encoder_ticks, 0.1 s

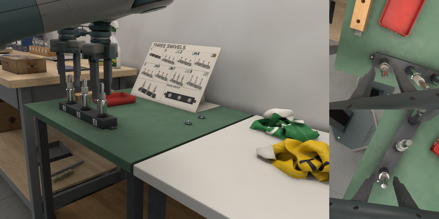R joints 109 35 -102 121 103 -81 149, 497 -133 112, 0 0 -100, 92 40 0, 54. L joints 94 30 -82 121 98 -96 -58, 482 88 112, 0 0 -100, 50 -86 0, 54. Torso joints 586. Base. Camera 47 -940 323, 65 71 -28, 74 -67 4
3290,2450,887,3424,3217,1121,3748,54,3115,2386,1111,3425,3159,952,1390,54,586,0,0,2048

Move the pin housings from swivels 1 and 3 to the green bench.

3261,2450,872,3433,3179,1140,3758,54,3086,2388,1094,3434,3121,966,1391,54,586,0,0,2048
